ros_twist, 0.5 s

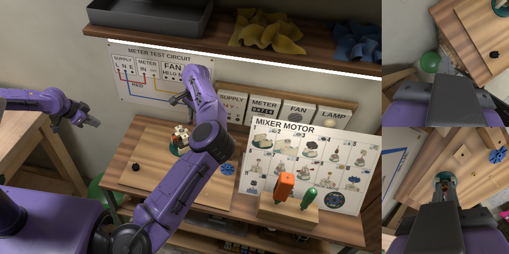R 620 -303 152, -1 0 -100, -68 -73 1, 13. L 560 84 127, 36 -40 -84, -75 -66 0, 0. Base. Camera -128 -403 947, 66 10 -74, 16 -99 0

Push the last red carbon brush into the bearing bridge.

right_twist: {linear: {x: 0.000, y: 0.000, z: -0.066}, angular: {x: 0.00, y: 0.00, z: -0.12}}
right_gripper: {position: 0.000}
left_twist: {linear: {x: 0.000, y: 0.000, z: 0.000}, angular: {x: 0.00, y: 0.00, z: 0.00}}
left_gripper: {position: 0.000}
cmd_vel: {linear: {x: 0.000, y: 0.000}, angular: {z: 0.000}}
